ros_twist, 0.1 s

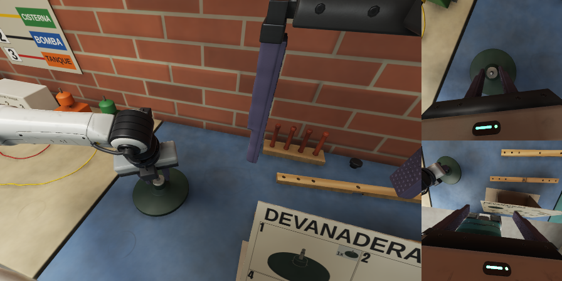R 301 -46 371, 0 0 -100, 0 -100 0, 128. L 416 271 67, 29 18 -94, 53 -85 0, 41. Base. Head 18 43. Camera 149 25 515, 70 22 -68, 30 -95 0

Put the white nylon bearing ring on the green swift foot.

right_twist: {linear: {x: 0.000, y: 0.000, z: 0.000}, angular: {x: 0.00, y: 0.00, z: 0.00}}
right_gripper: {position: 0.128}
left_twist: {linear: {x: 0.000, y: 0.000, z: 0.000}, angular: {x: 0.00, y: 0.00, z: 0.00}}
left_gripper: {position: 0.054}
cmd_vel: {linear: {x: 0.000, y: 0.000}, angular: {z: 0.00}}
head: {pan: 0.00, tilt: 0.00}
